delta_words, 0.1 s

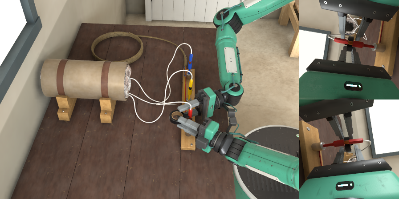R 101 867 781, -90 1 -43, -1 -100 0, 34. L 99 869 737, -83 -2 56, -2 100 0, 16. Base. Camera 968, -1 72 70, 100 1 0

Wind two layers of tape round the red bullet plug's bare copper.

R away 3 L left 1 up 1 near 6 tipaway 0 close 16 B500500500
